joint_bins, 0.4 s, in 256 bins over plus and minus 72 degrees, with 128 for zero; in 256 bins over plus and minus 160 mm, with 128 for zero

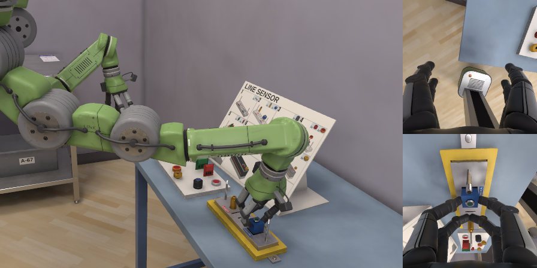R joints 17 44 26 28 148 133 -71, 640 -300 58, -4 30 -95, -99 -13 0, 24, tips 19 -19 146, 18 21 147, -18 5 142, -18 -7 142. L joints 31 -39 86 75 126 155 -164, 406 337 107, 19 -10 -98, 28 -95 15, 126, tips 18 74 147, 18 -74 147, -18 -74 147, -18 74 147. Torso joints 730. Base. Camera 231 -1022 598, 31 87 -38, 95 -31 6

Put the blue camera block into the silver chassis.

128 128 127 128 128 127 128 18 128 128 128 128 128 128 128 128 128 128 128 128 128 128 128 128 128 128 128 255 128 128 128 128 128 128 128 128 128 128 128 128 128 128 128 128
